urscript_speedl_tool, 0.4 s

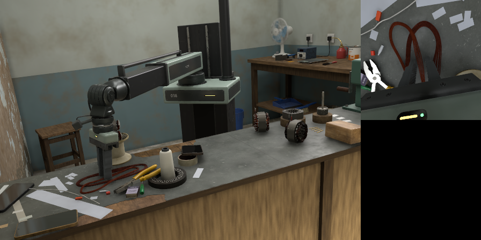R -285 437 970, -9 99 -7, -65 -1 76, 24. Camera 454, -2 28 96, 100 9 0

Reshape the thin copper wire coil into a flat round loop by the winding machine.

speedl(in_tool([-0.001, 0.000, 0.007, 0.00, 0.00, 0.00]), a=5)
rq_move(199)
